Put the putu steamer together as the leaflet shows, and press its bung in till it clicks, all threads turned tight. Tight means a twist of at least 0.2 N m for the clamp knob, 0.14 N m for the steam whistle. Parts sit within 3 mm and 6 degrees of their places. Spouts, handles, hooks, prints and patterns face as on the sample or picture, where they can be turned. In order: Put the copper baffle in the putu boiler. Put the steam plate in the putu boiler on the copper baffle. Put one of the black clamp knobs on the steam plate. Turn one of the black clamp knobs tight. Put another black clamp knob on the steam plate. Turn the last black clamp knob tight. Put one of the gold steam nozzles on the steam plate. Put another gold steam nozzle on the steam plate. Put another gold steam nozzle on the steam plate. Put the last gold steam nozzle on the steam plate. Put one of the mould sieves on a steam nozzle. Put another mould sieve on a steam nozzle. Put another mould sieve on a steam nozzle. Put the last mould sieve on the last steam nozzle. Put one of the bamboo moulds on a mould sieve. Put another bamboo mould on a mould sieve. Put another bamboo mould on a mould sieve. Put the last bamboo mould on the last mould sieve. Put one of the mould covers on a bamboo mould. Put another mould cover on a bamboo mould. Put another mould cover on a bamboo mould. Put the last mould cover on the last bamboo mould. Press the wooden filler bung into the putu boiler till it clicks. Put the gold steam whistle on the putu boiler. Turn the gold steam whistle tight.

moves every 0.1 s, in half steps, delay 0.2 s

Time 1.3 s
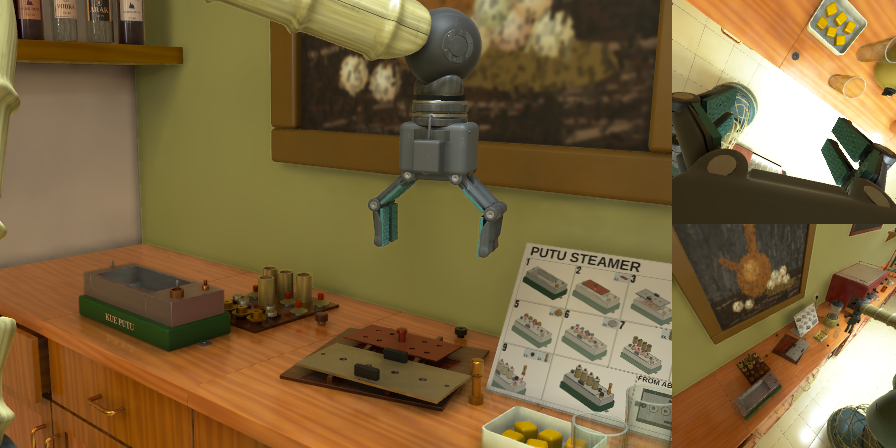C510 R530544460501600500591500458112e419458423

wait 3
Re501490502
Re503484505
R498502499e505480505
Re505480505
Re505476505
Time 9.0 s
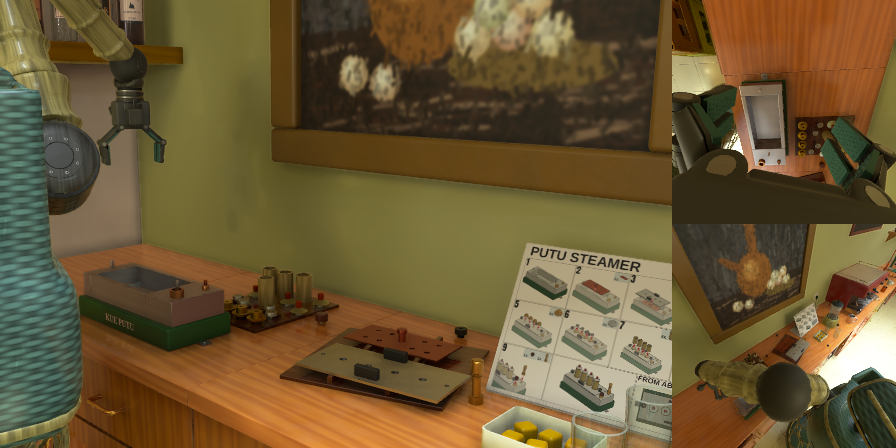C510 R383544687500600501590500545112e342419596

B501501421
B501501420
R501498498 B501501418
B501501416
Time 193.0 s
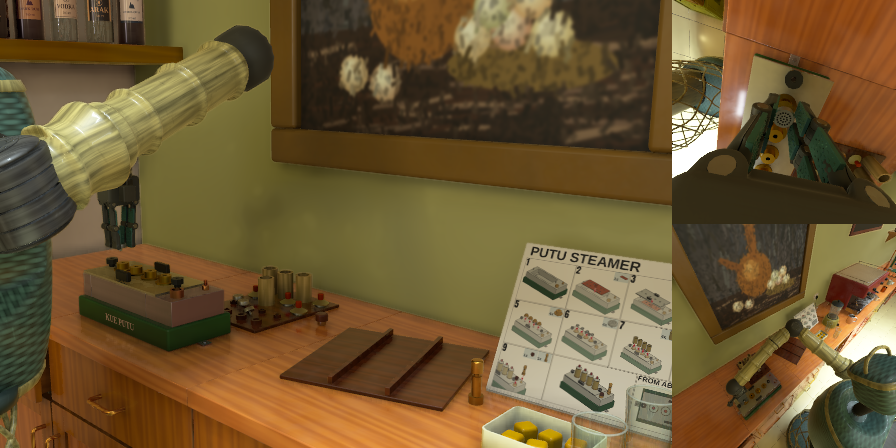C510 R375587665500600500568500574024e457487587

R500518500e503514505
R500518500e501510504
R501516498e499508504
R501516498e499508504
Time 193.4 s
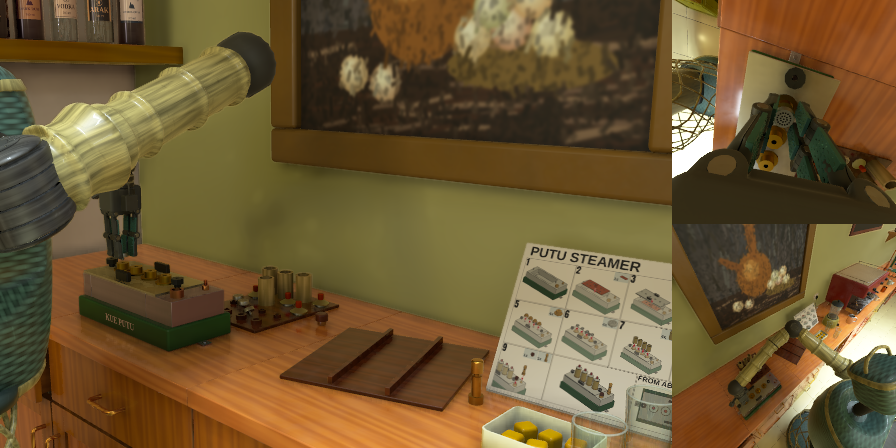C510 R376592665500600500568500574024e458489588

R498514499e499508504
hold
R500502500
hold
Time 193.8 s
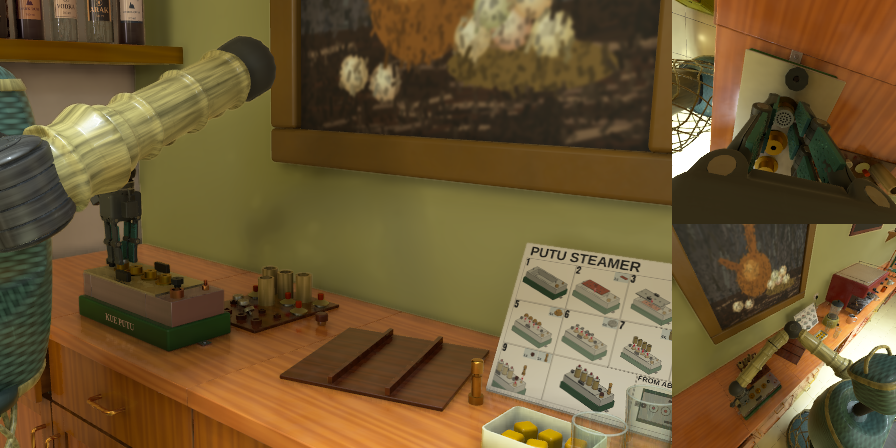C510 R376595664500600500568500574024e458491589

hold
R500502500500500500513
hold
hold
hold
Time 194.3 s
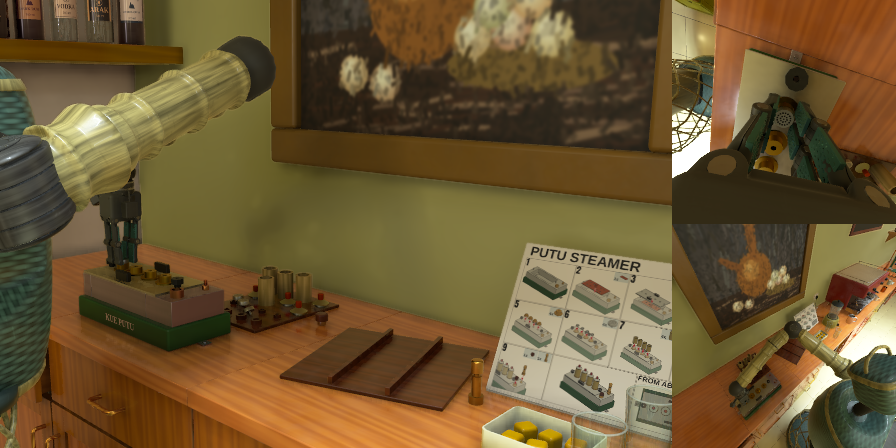C510 R376595664500600500568500574027e458491589

hold
hold
R500488500
R504474501
R521466506
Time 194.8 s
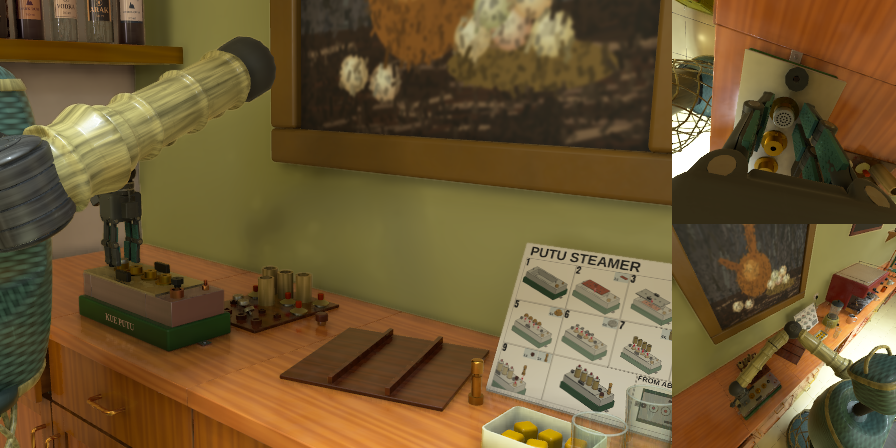C510 R376595664500600500568500574037e458491589

R544468512e526492480
R573484520e539508478
R593504526e544516477
R602510528e544520477
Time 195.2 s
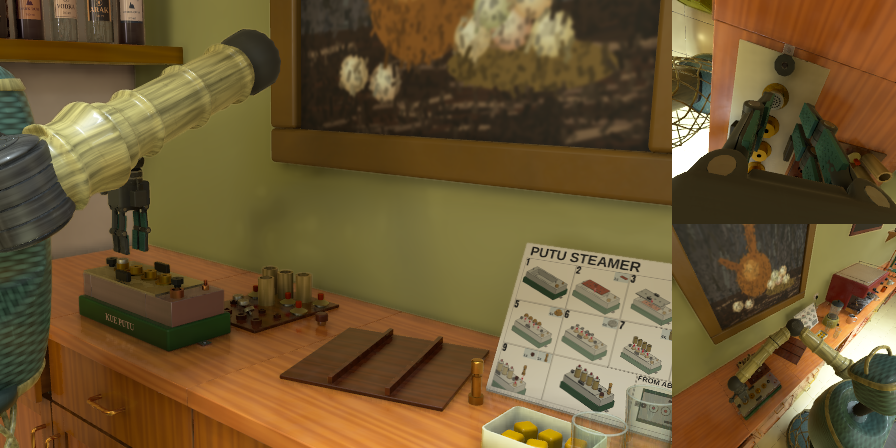C510 R383589667500600500568500574037e460488586

R600510528e542520476
R598510527e539522478
R600510528e537522479
R600510528e532522482
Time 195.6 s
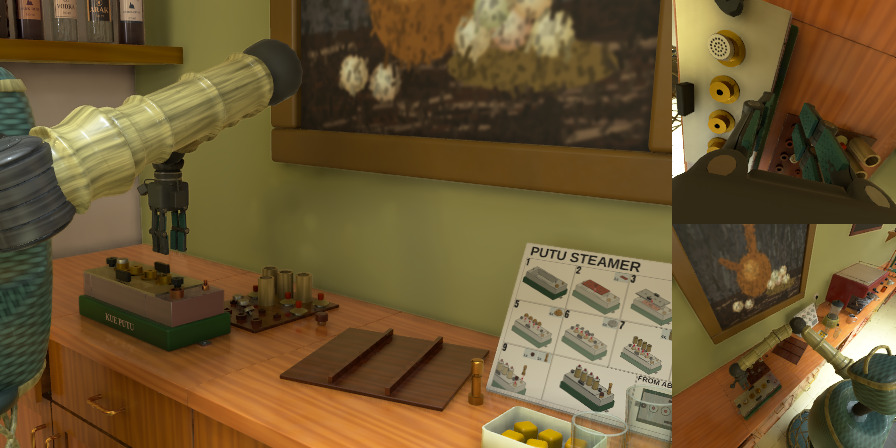C510 R402590672499600500568501574037e470493581

R600514528e528520483
R598520527502500499500e527526485
R591530525e523534492
R567556519e515542500
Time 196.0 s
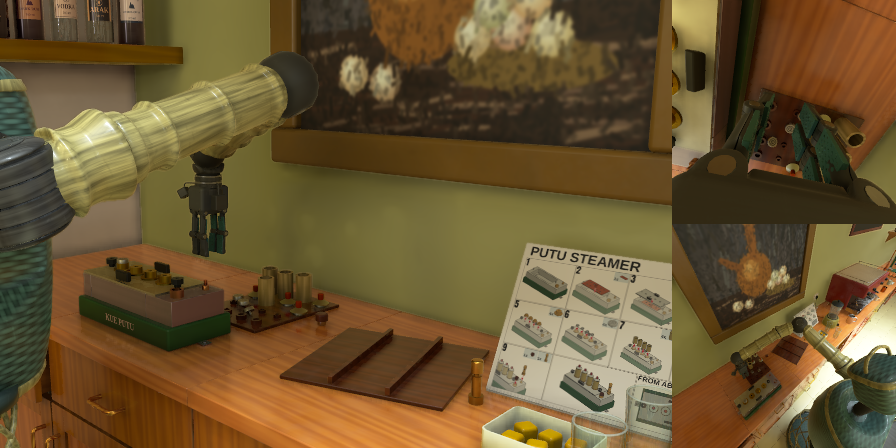C510 R427593680499600500567501574037e477498578

R542574514e506546508
R519568507e501540511
R504550501e500528508
R499532498
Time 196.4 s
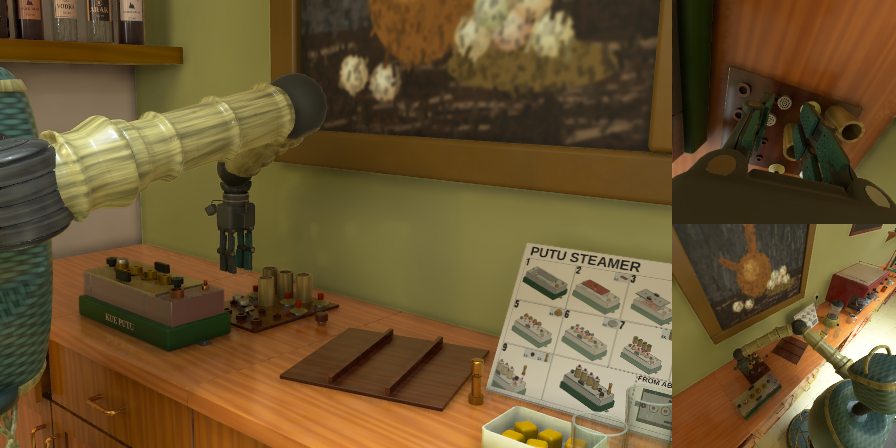C510 R440606684499600500567500574037e481507577

R498520499
R498514499
R498512499
R500508500
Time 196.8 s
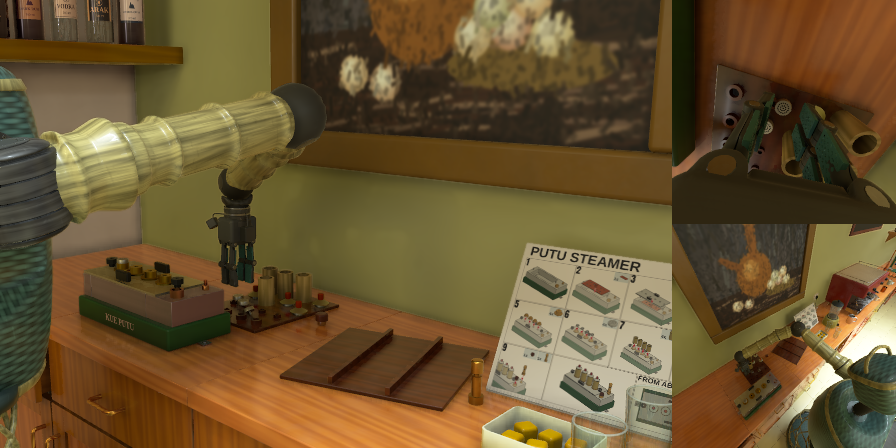C510 R440613684500600500567500574037e481512579

R500504500
hold
hold
R501508498
R501518498
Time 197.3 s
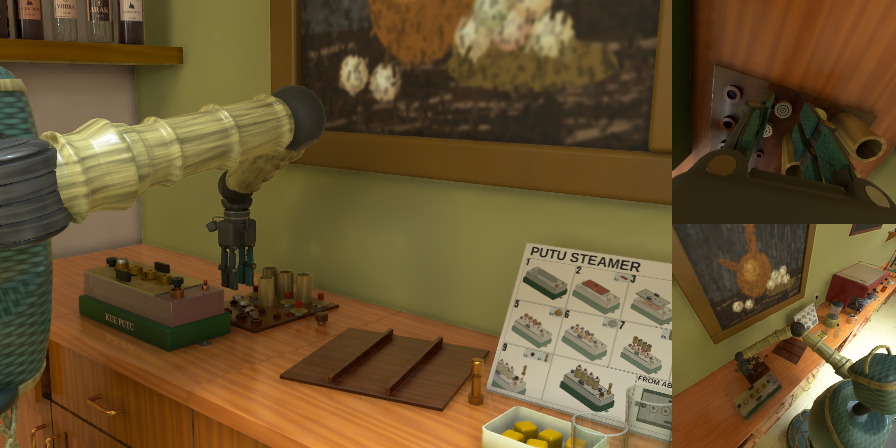C510 R440614684500600501567500574037e481512579

R501528498
R501530498e501522504
R500524500e501520502
R500518500e499514504
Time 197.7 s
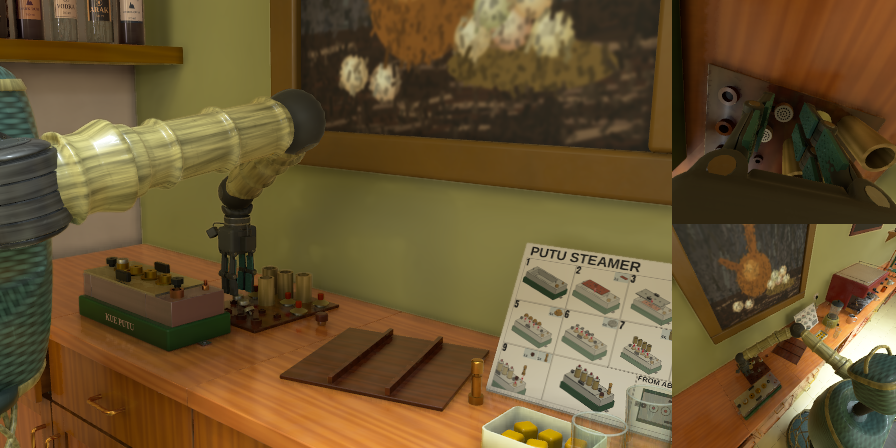C510 R440619683500600500567500574037e481514579

R500510500
hold
hold
R500500500500500500483
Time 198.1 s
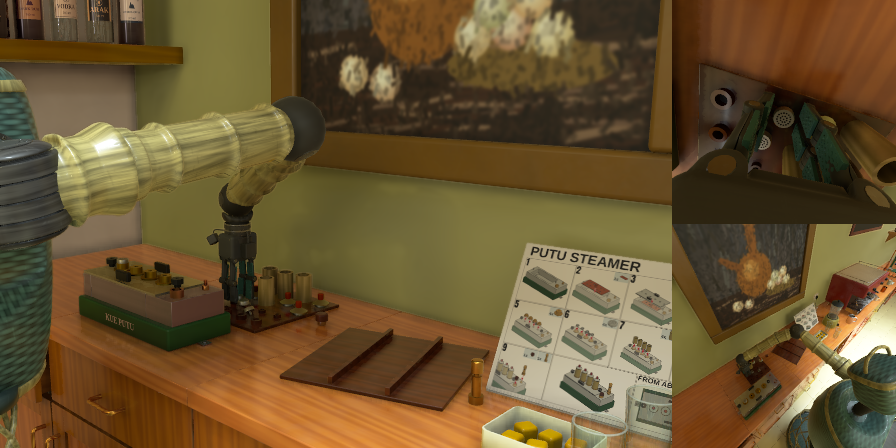C510 R440622683500600500567500574037e481517580

hold
hold
hold
hold
R500500500500500500495
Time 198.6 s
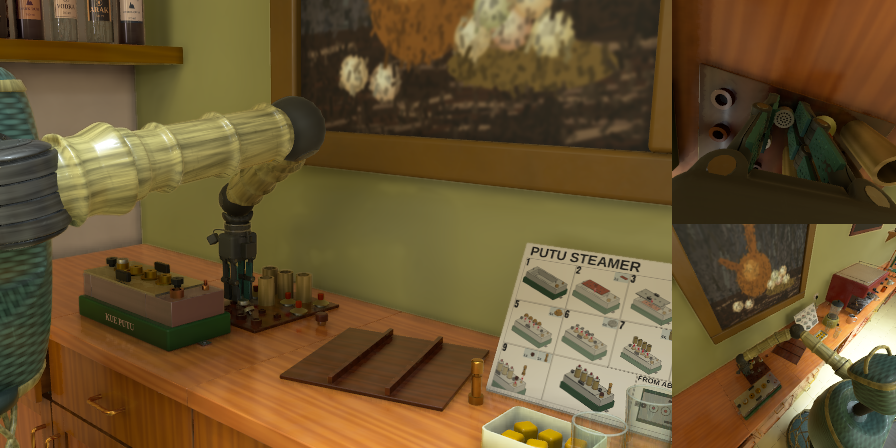C510 R440622683500600500567500574024e481517580

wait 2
R498490499
R498476499
R493454496
R482440491e500460494
R457434482e498454491
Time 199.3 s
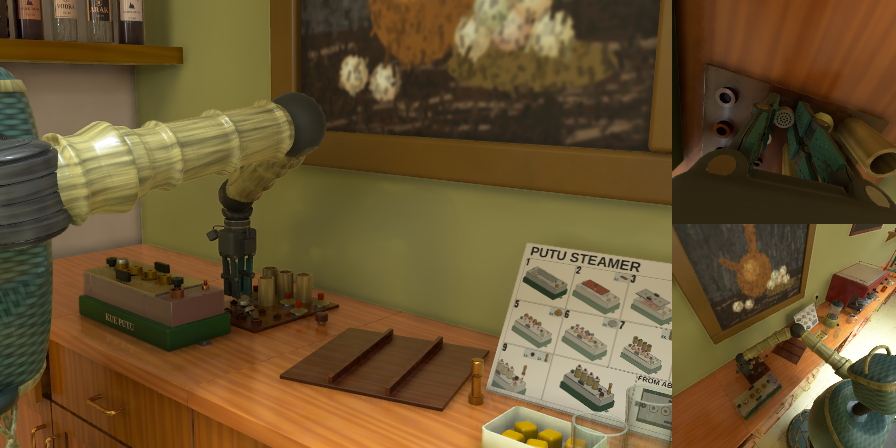C510 R440618683500600500567500574024e481515579

R432438469e493454496
R421444464e491452493
R417448462e486454498
R417448462e481452501
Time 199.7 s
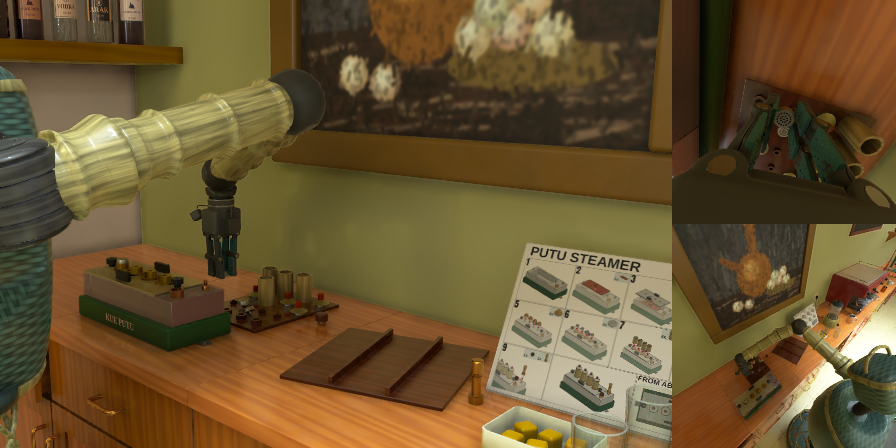C510 R429605678500600501567499574024e480505577

R417448462e479454502
R417448462e479458502
R417450462e476460504
R417450462e474460503
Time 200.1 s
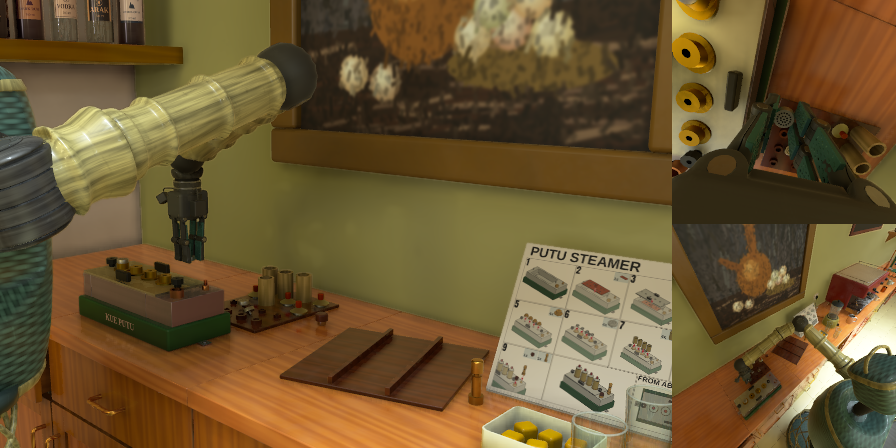C510 R412594669500600501567499574024e477494577

R418450461e472460505
R421452464e472464505
R430460468498500499500e471468507
R452486478
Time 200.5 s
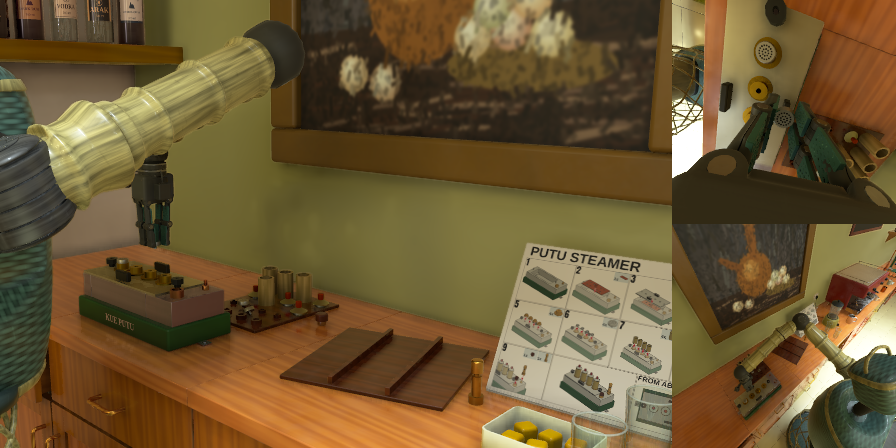C510 R394583661500600501567499574024e471485577

R472508488
R491518495
R498518499
R500514500
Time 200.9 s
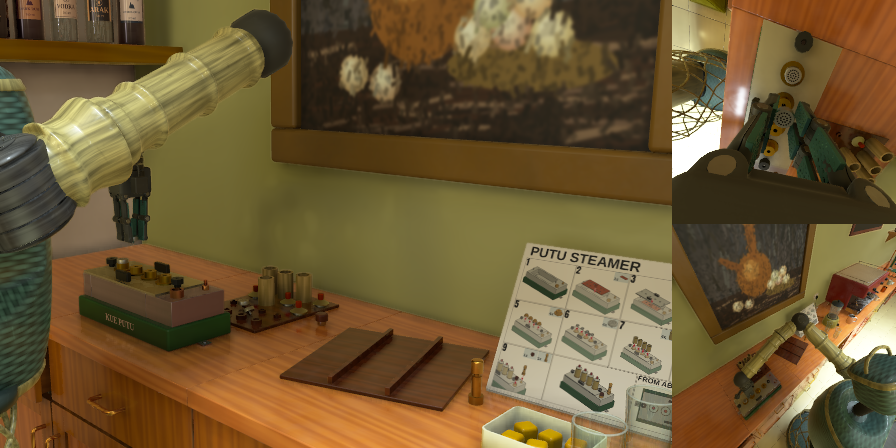C510 R384581656501600500567500574024e466481579

R500510500
R500506500
R500504500
hold
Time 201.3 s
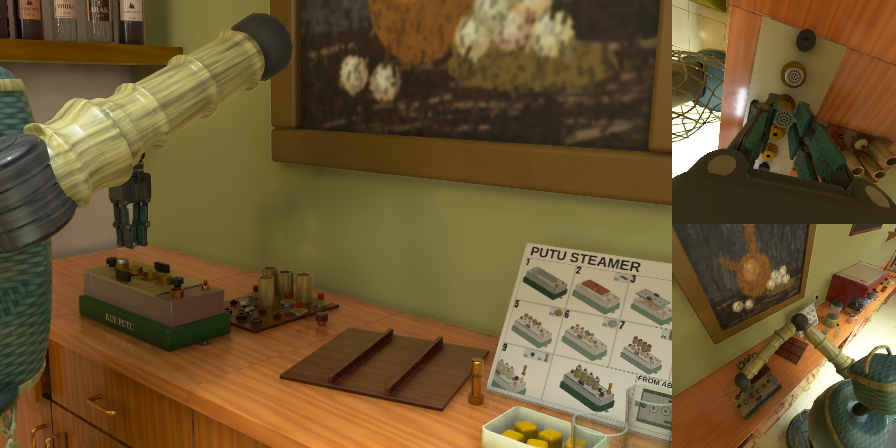C510 R385584656500600500568500574024e466482579

hold
hold
R505512497
R507522496e510516501
R510528494
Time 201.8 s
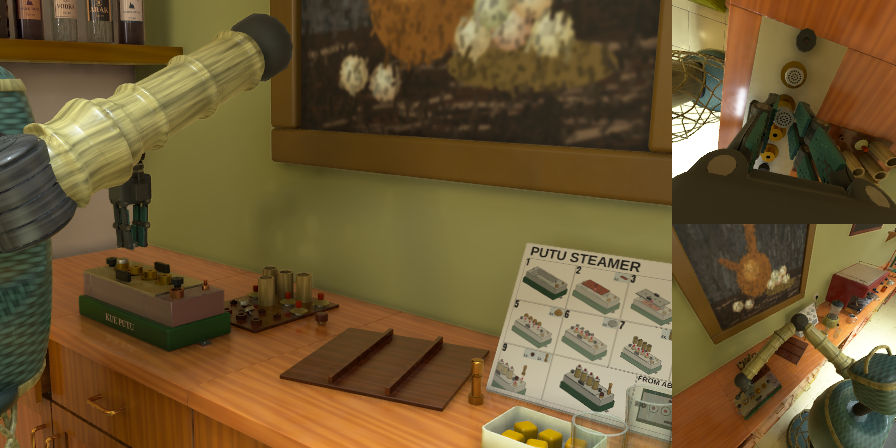C510 R385584656500600500567500574024e466482580

R507528496
R503524497
R499518498
R500516500
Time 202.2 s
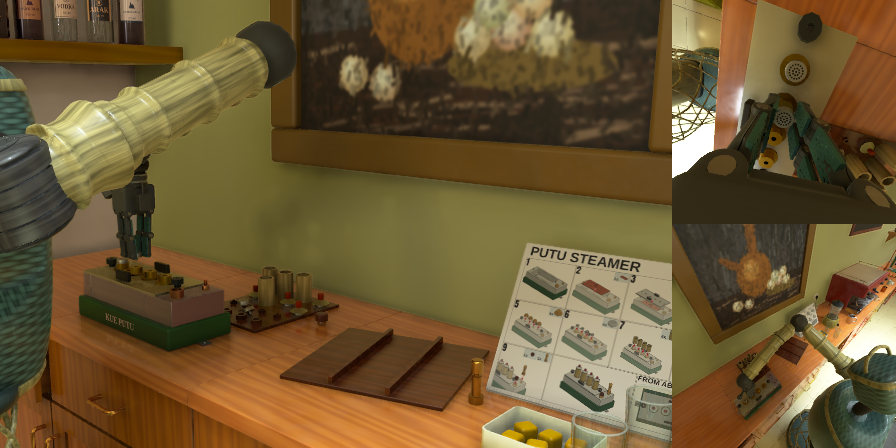C510 R387590655500600500568500574024e468485580

R500516500
R500516500
R498514499e503514503
R498508499e506514502
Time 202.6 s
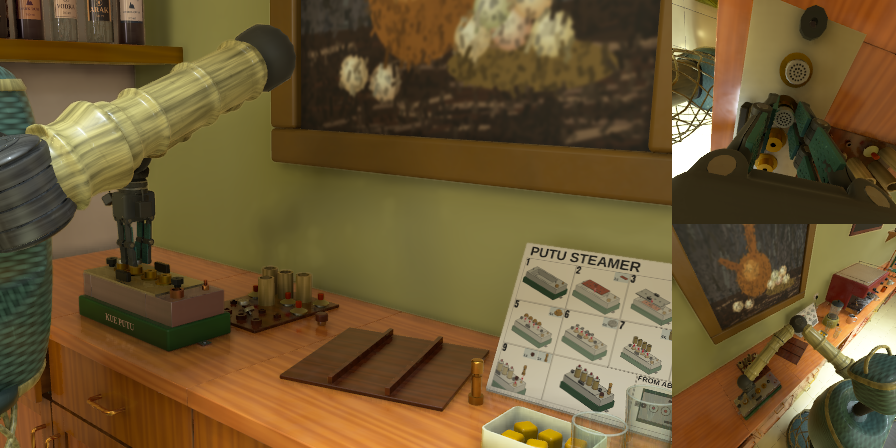C510 R387594655500600500567500574024e467486581

Re502504501
hold
hold
R500500500500500500512
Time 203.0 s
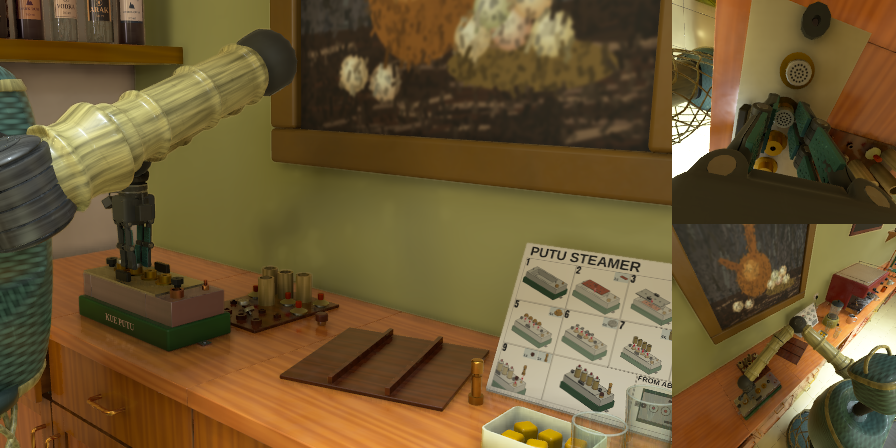C510 R387595655500600500567500574024e468488581

hold
hold
hold
hold
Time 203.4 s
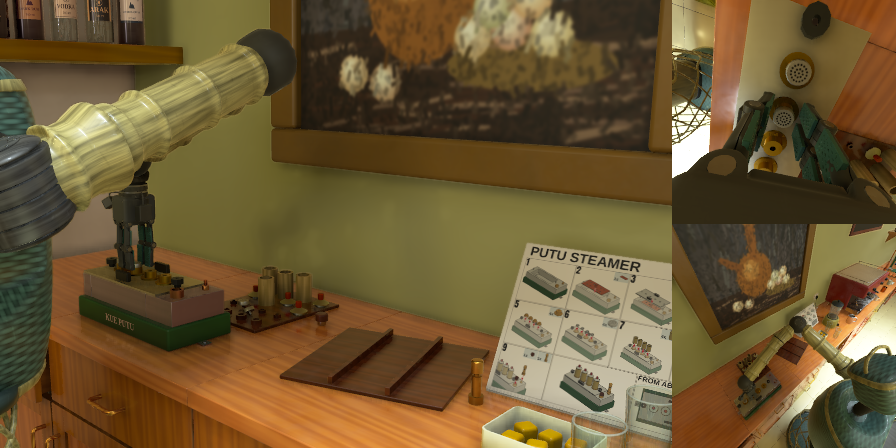C510 R387596655500600500567500574036e468488581

hold
R500490500
R502476501500498500500
R512460503500494500500
R529454508500488500505
R560470517500478500500e537506473
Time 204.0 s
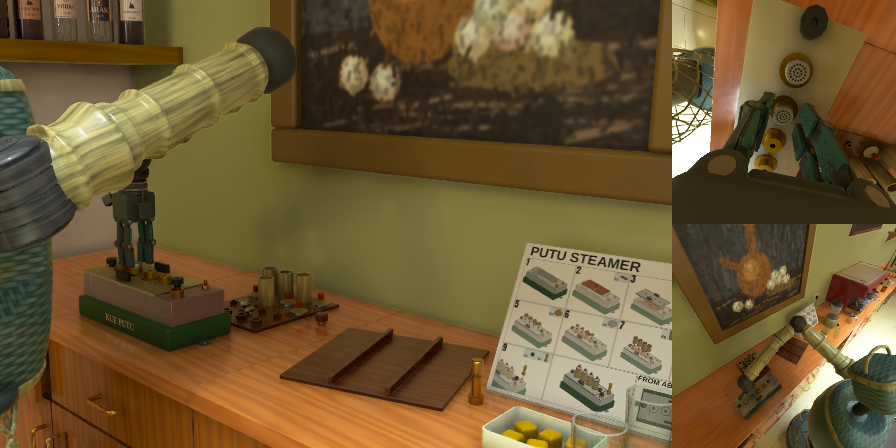C510 R387593655500600500567500574036e468487581

R587494524500470500500e549528472
R598512529499466502500e551536473
R598516529500464500500e546536475
R596516529500466500500e542536476
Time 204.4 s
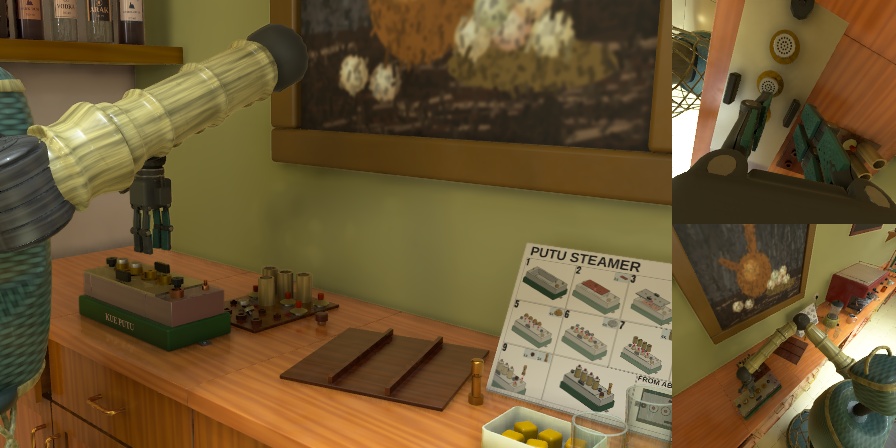C510 R399587659500600500555500584041e475488575

R596516527500466500500e537534477
R598516527502464499500e533532480
R598520529502464499500e530536483
R590528527500466500500e527540485
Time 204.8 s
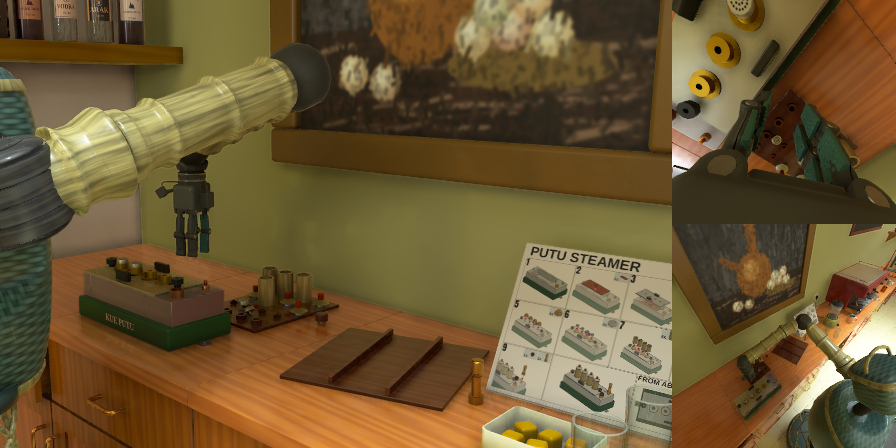C510 R420590665499600499531501595041e484496571

R581542522500466500500e521544493
R560562517501466498500e515548498
R535574510502470499500e509552505
R513566504502478499500e505542505
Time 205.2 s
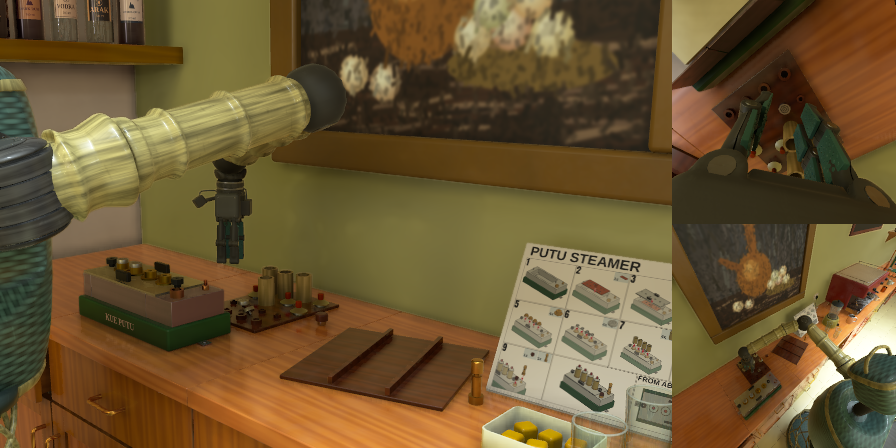C510 R440597672499600499504501600041e490505568

R502548501501488498500
R498528499501494498500
R498518499
R498514499
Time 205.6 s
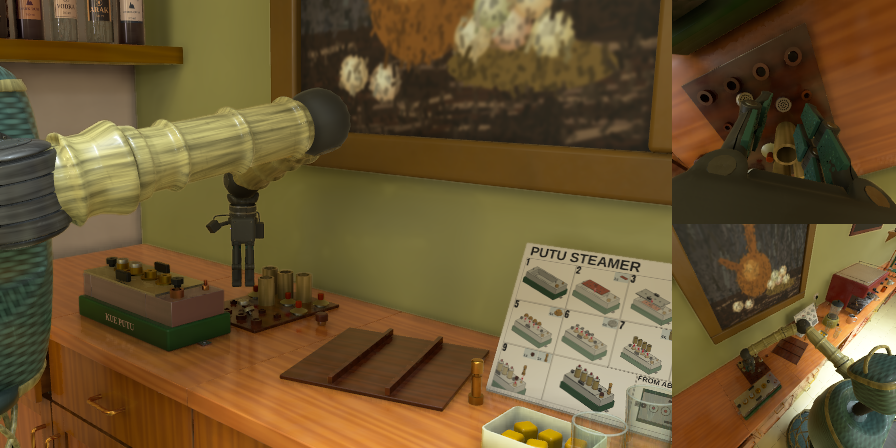C510 R445610673500600500487500599041e491514569

R498512499
hold
R500504500
hold
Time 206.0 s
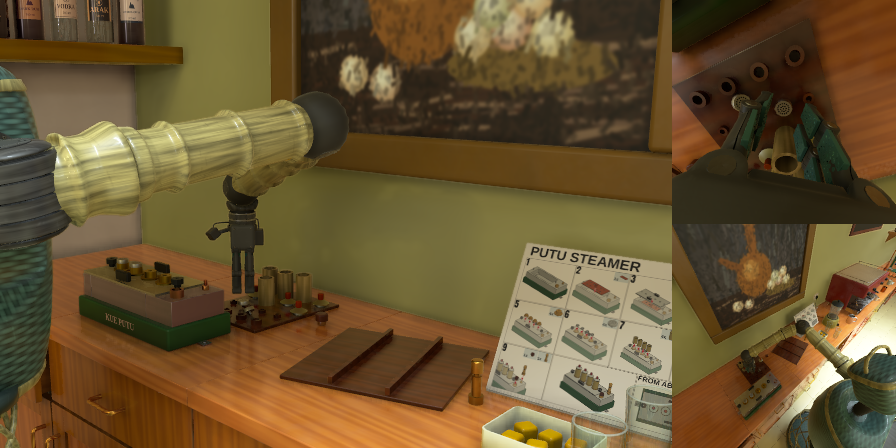C510 R445614673500600500486500599041e491515570

hold
hold
R498508499
R498518499
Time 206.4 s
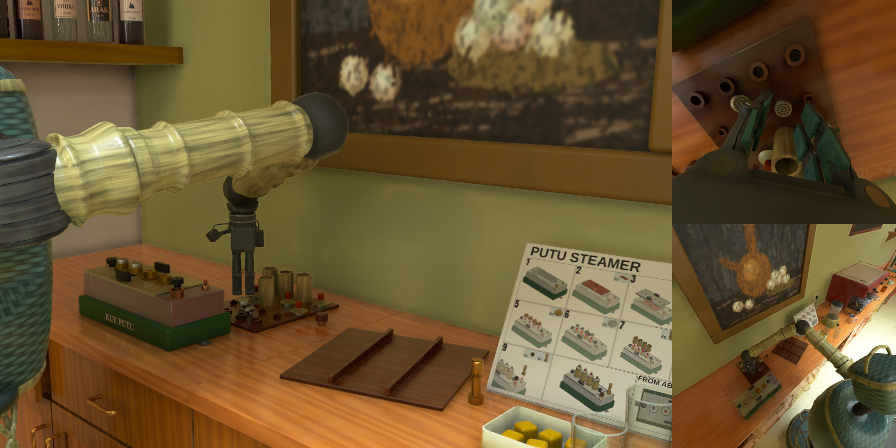C510 R445615673500600500486500599041e491516570

R500526500e502520501
R500526500
R501524498
R498516499
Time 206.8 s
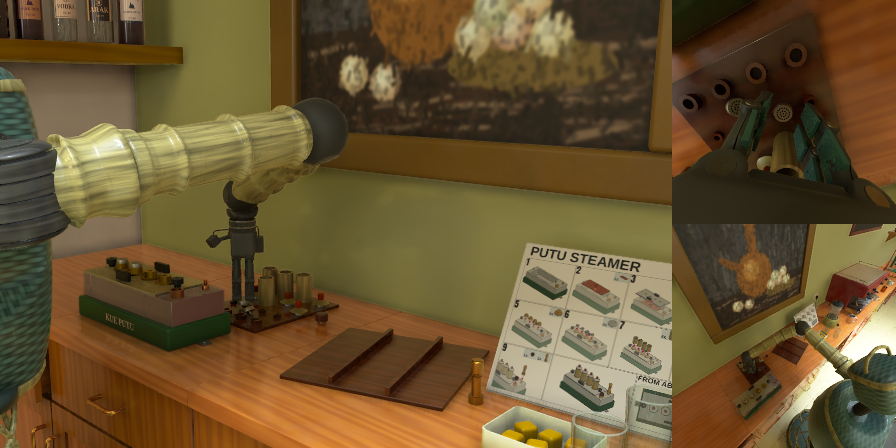C510 R445619673500600500486500599041e491518570

R498510499
hold
hold
R500498500499500502479
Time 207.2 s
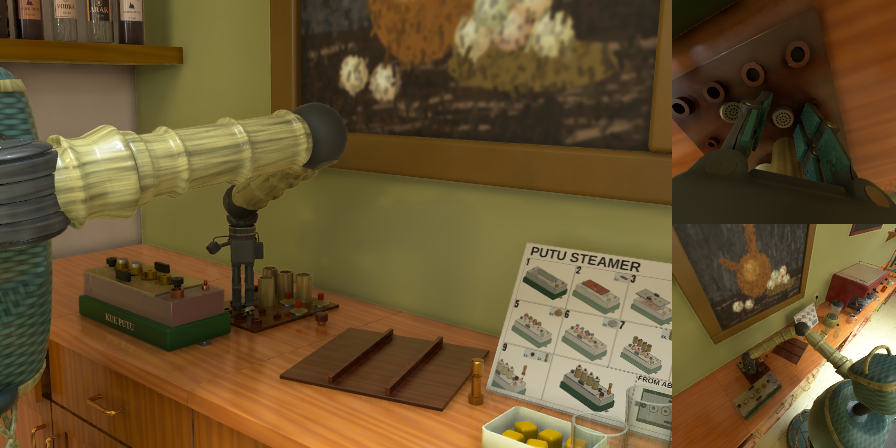C510 R445622673500600500486500599041e490520571

hold
hold
hold
hold
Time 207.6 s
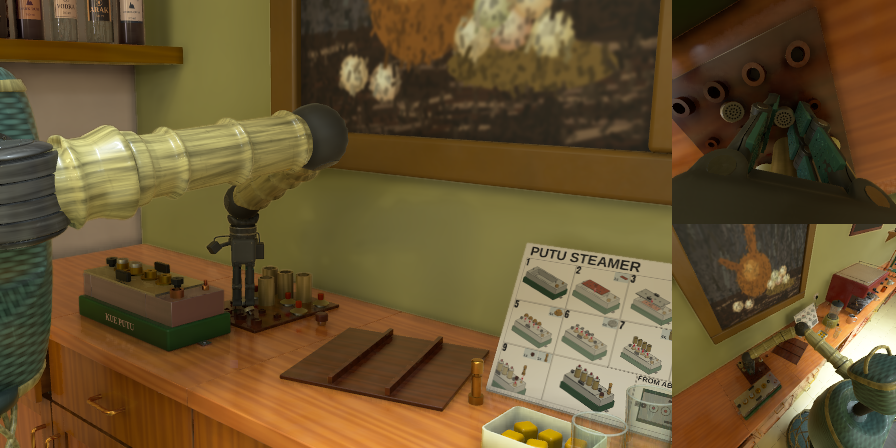C510 R445622673499600500486500599024e491520571

R498500499500500500495
hold
R500500500
hold
R500498500
R500490500
R498476499
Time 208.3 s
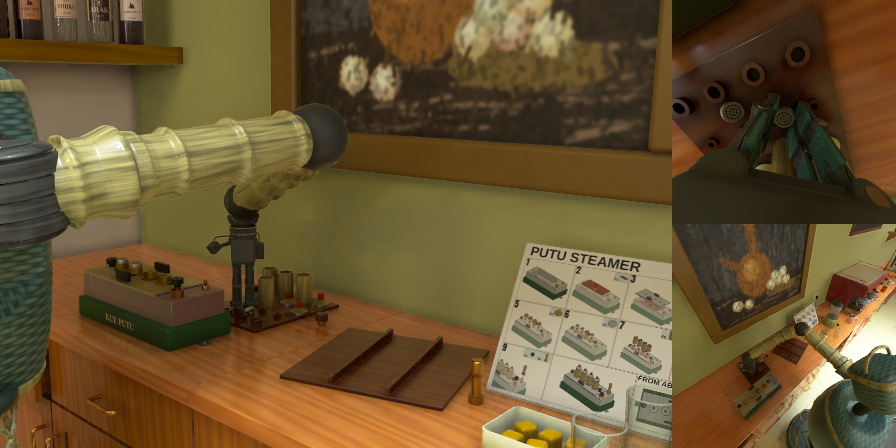C510 R445622673499600500486500599023e491520571

R493456496500506500500e502474494
R484440491500514500500e503464490
R464434482500522500500e501454490
R442438471500530500500e496450493
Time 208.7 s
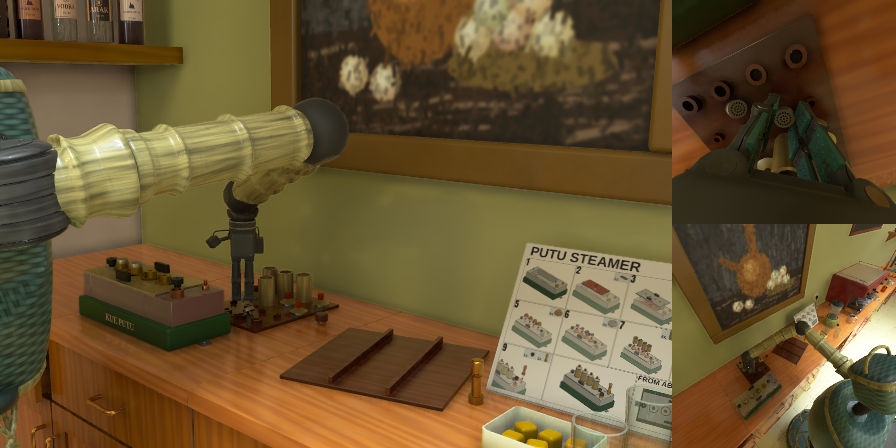C510 R444617672499600500488500599023e491517570

R431444466500534500500e491448495
R427448463498536499500e486448498
R425448463498536499500e483448502
R425448463498536501500e481450503
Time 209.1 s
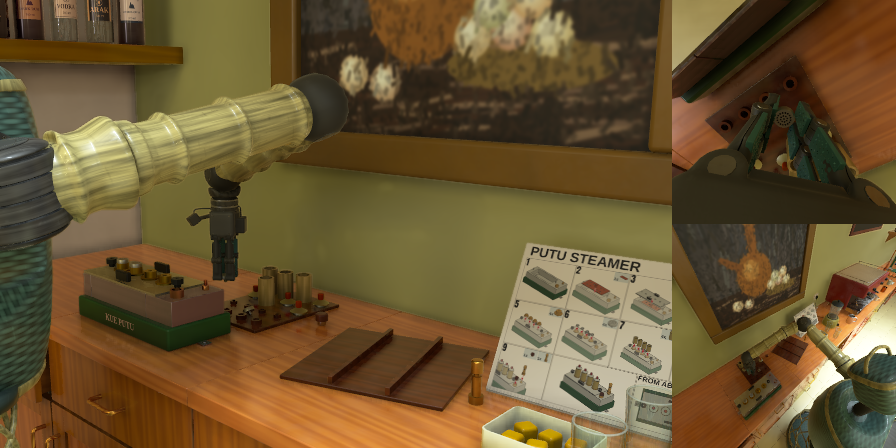C510 R433604667500600501509499600023e490506568

R425448465499536502500e479450502
R425450465499536502500e477450502
R425450463498536499500e474448503
R425448463498534499500e470448504
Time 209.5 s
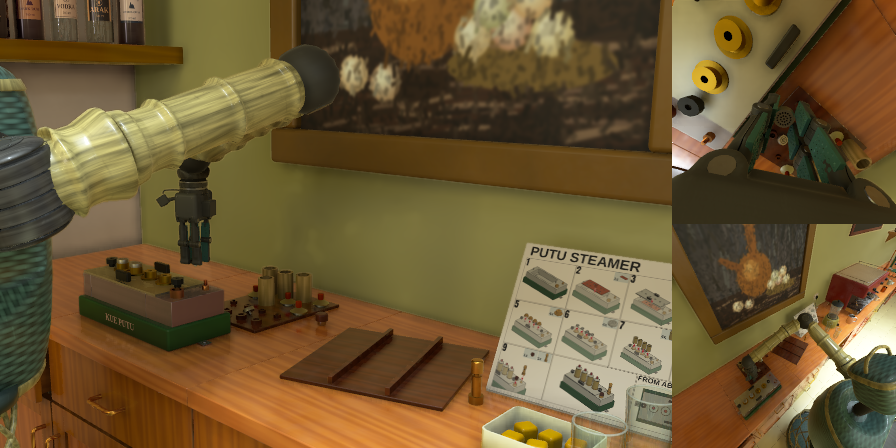C510 R417592658500600501536499593023e486494568

R429452466498532501500e470450502
R436462468499530502500e472458503
R456484478500522500500e482476503
R476508489500512500500
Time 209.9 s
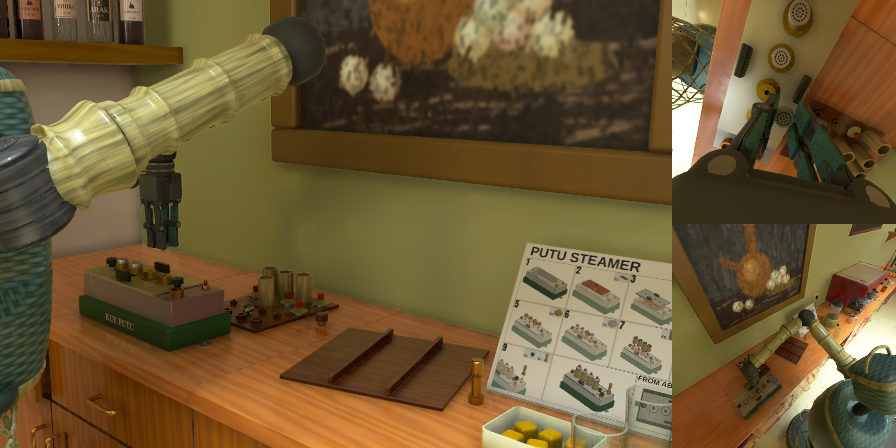C510 R401582650500600500559500581023e480483568

R490518497
R498518499
R500514500
R500510500
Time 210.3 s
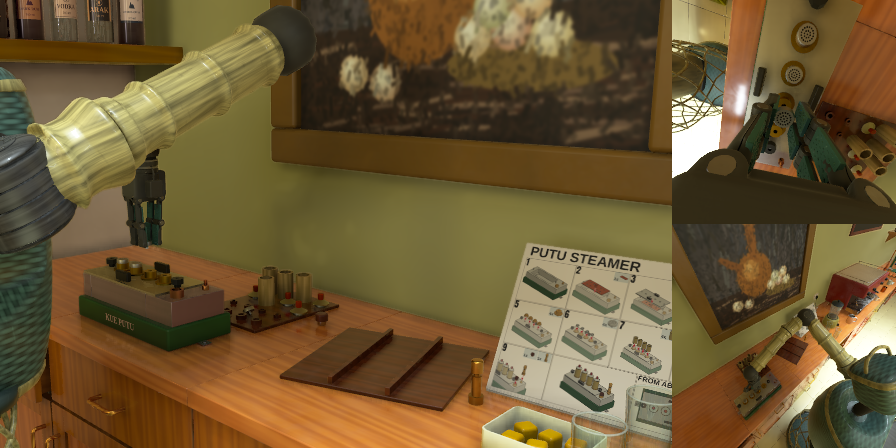C510 R395581647500600501567499574023e477480570

R500506500
R500504500
R500502500
hold
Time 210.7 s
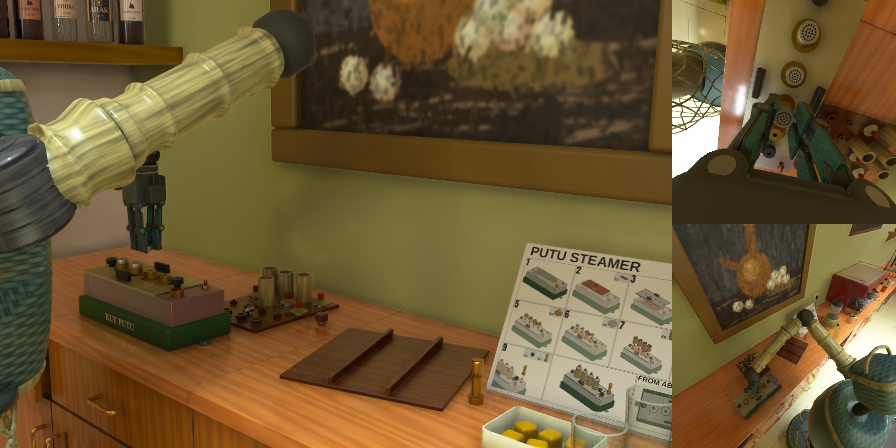C510 R395584647500600501567500574023e477481570

R500500500
hold
R500502500
R505510497
R508520494
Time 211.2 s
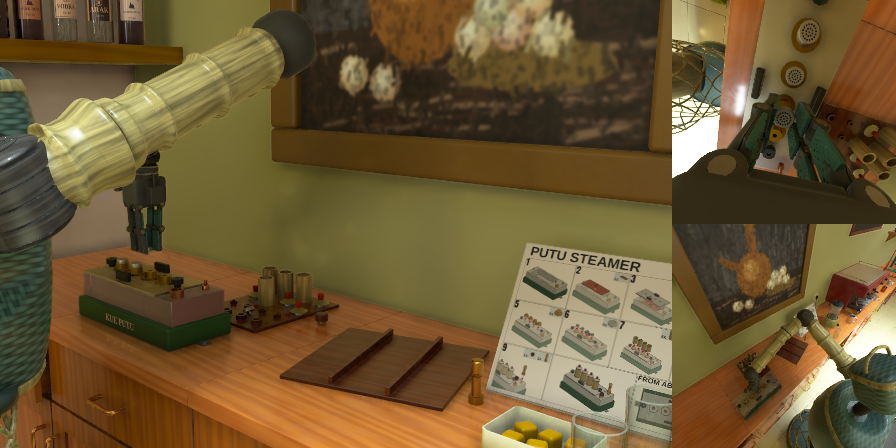C510 R395584647500600501567499574023e477481570

R508526494
R507526496e507518504
R504524499
R502520501
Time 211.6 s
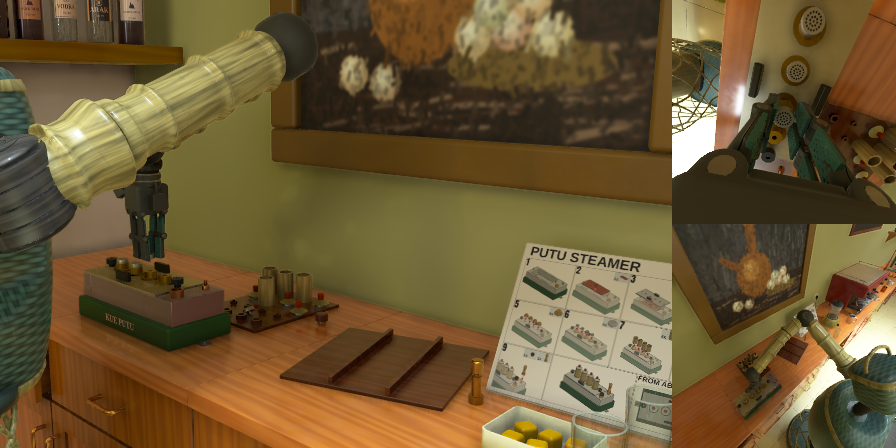C510 R397589646500600501567500574023e477482570

R498516499
R498514499
R500514500
R500514500
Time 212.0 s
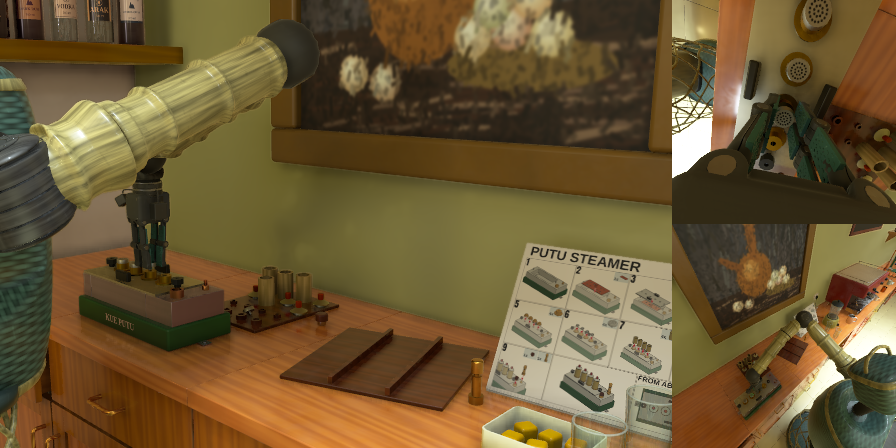C510 R397593646500600500567500574023e478485572

hold
R500502500
hold
hold
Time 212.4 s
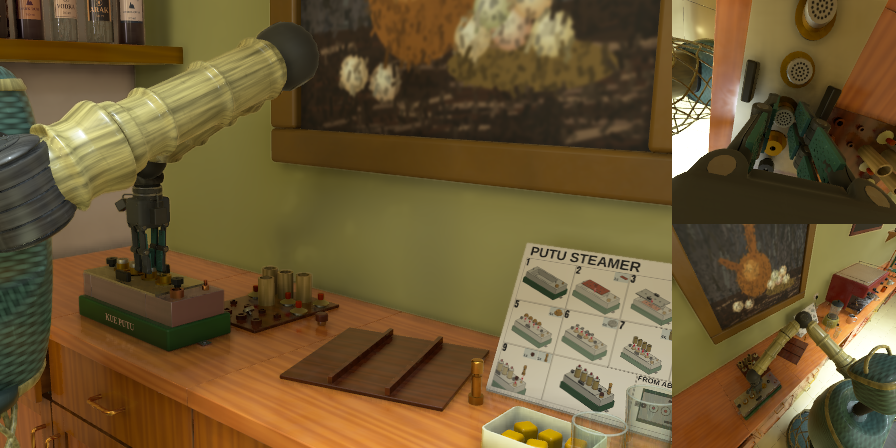C510 R397595646500600501567499574023e478486572

R500500500500500500513
hold
hold
hold
hold
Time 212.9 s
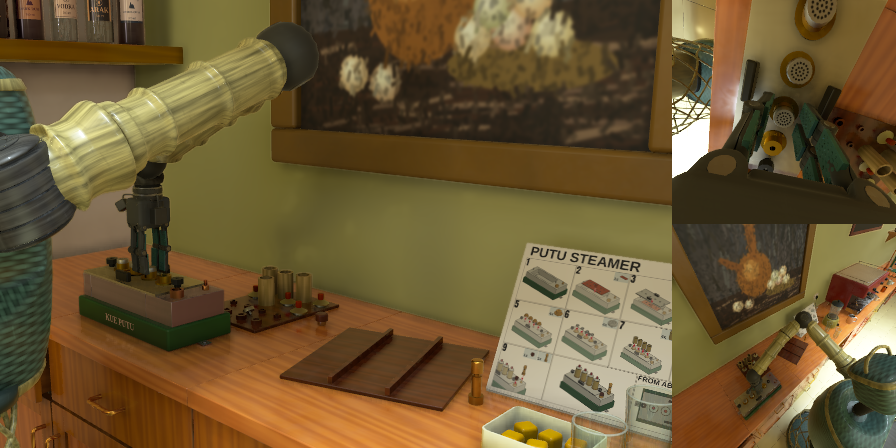C510 R397595646500600501567500574036e478486572

hold
R498488499
R502476501498500499500e504494493
R515462506496498499500e508492488
R532458513492496498496e508490488
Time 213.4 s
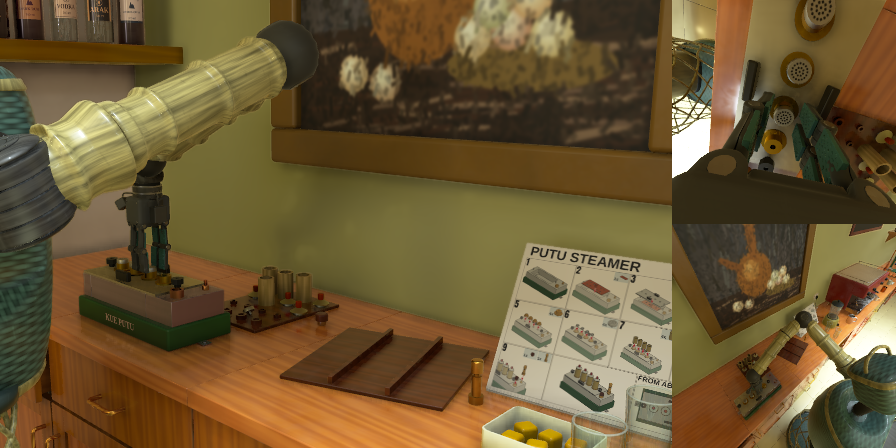C510 R397594646500600501567500574037e478485572

R560480523487492494500e507504496
R583512531483488493500e507524506
R592530536482486491500e505534512
R596532537482486491500e499536518
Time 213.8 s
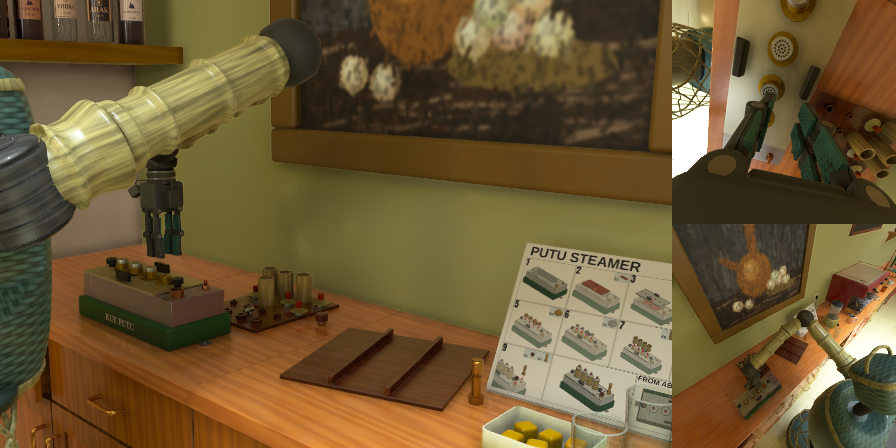C510 R407588649503600493564503577033e479485570

R594532534482486491500e496536522
R592532534482486491500e491536525
R592534534482486489500e486536527
R591538531482486489500e487538525
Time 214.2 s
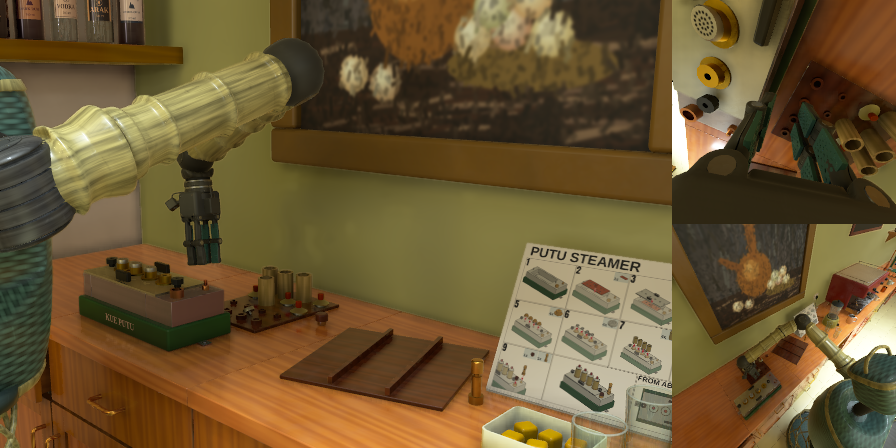C510 R427595658510597480556511582033e480493573

R579552516482486489500e486542527
R562564501484486491500e490542522
R538558490490490493500e496536515
R518544486493494494500e497524510
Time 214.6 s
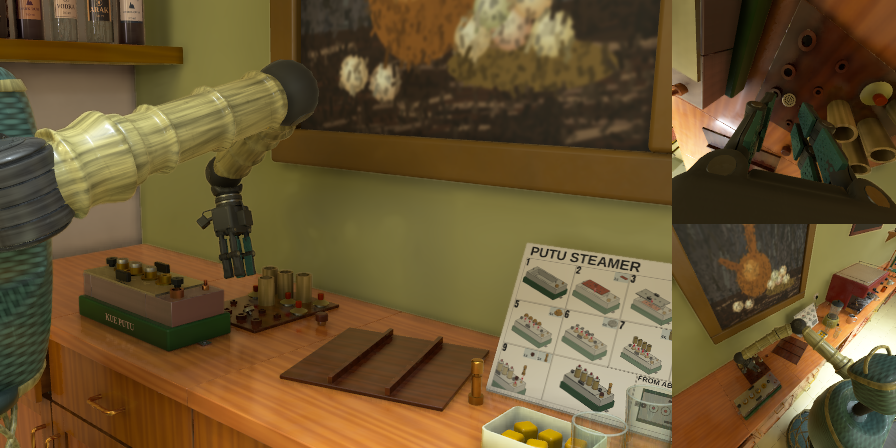C510 R446604663520593468548519585033e477501579

R508530488e498514506
R504520493
R504514495
R502510494
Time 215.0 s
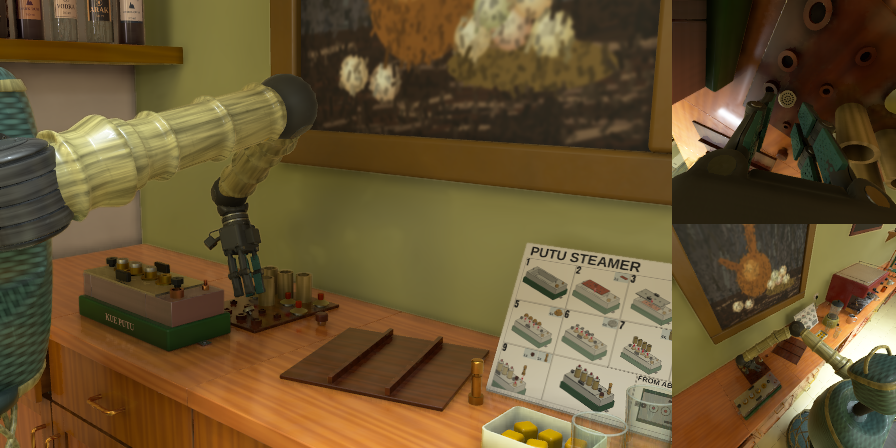C510 R450613660523591465546522586033e477507581

R501506496
R501504498
hold
hold
